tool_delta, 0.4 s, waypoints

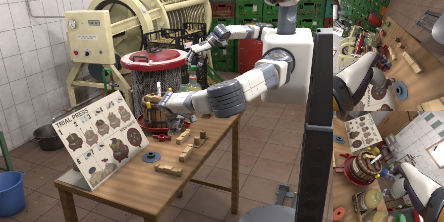R 118 443 1698, -32 94 11, -92 -28 -29, 32, tips 15 23 125, 24 70 125, 7 70 125, -10 40 66, -22 39 59. L -12 617 1254, -29 93 21, -48 5 -88, 38, tips 15 -21 125, 24 -73 125, 7 -73 125, -10 -40 66, -21 -39 59. Base. Camera 1530, -2 38 92, 100 7 0

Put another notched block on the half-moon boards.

R500500500500500500501t500500500i500500500m500500500r500500500l501500499 L596615536500501500501t500500500i500500500m500500500r500500500l500500501 B500500500
